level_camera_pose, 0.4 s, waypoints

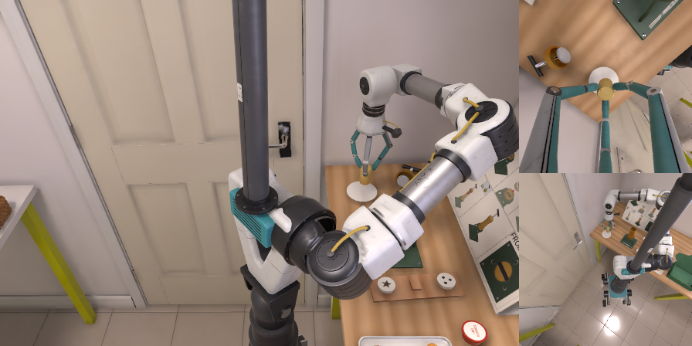R 263 869 1013, 0 100 0, -98 0 -20, 31, tips 0 -22 199, 19 11 199, -19 11 200. Base. Camera 985, -5 65 76, 100 7 0
R566717503500600500402500480031t500500500i500500500m500500500 B500500500

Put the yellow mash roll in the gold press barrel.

R569692489499600500406500465015t500504499i494497498m506497498
